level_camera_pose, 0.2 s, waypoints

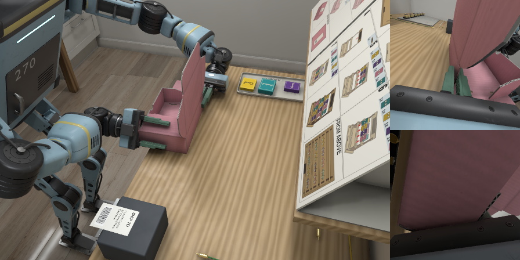R -108 626 647, 97 6 -24, 20 -79 58, 57. L 1 644 812, -36 20 -91, -93 0 37, 6. Base. Camera 682, -2 69 73, 100 3 0
R473656412597506476520421558057 L500661453464520409407500537006 B500500500

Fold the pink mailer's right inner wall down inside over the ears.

R473657413597510476524433570049 L499661452462520410408500539000
